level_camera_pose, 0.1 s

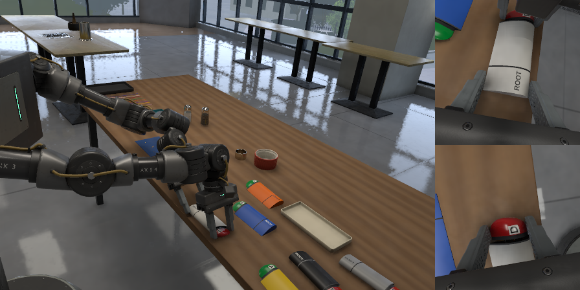R 58 632 746, 20 94 -27, -79 0 -62, 49. L -17 632 849, 44 70 -56, -79 0 -61, 59. Camera 647, 3 45 89, 100 -7 0
R515658437520594473421500438049 L496658462544570444421500439059

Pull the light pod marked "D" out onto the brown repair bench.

R517658433521594473421499439037 L495659463543571444421500439047
